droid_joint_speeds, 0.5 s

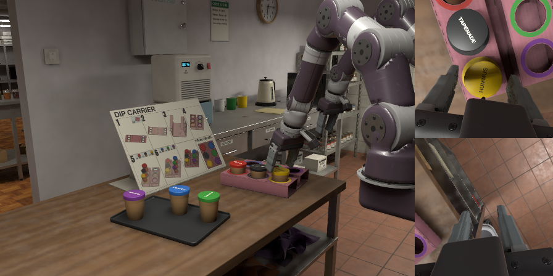R joints 18 22 11 109 0 21 -1, 478 -325 155, 29 -9 -95, -31 -95 0, 40. L joints -27 20 27 104 -26 9 36, 451 10 91, 33 -9 -94, -26 -96 0, 74. Torso joints 733. Base. Camera -185 973 447, 69 -69 -23, -71 -71 -1

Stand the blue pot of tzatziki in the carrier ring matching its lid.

[0.00, 0.00, 0.00, 0.00, 0.00, 0.00, 0.00, 0.58, 0.43, -0.06, -0.24, 0.18, 0.45, 0.07, -0.62, 0.22, 0.000, 0.000, 0.000, 0.000]
